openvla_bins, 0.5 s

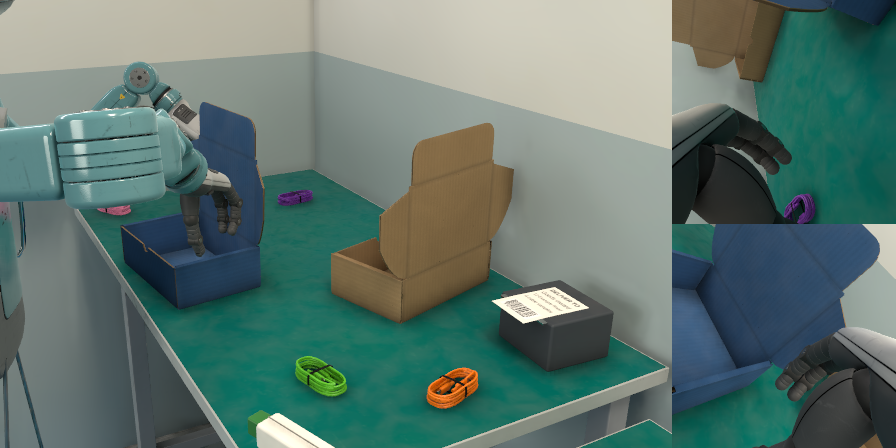R -188 19 1177, 5 88 46, 44 -44 79, 56, tips 15 11 124, 21 82 125, 4 82 125. L -267 -138 1657, 33 66 67, -77 -22 60, 62, tips 15 -8 125, 21 -85 126, 4 -85 125. Base. Camera 1374, 0 -94 -35

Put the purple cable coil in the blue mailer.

130 130 124 128 130 127 148 128 128 128 128 128 128 128 128 128 196 120 158 134 132 124 164 128 128 128 128 128 128 128 128 128 128 128 128
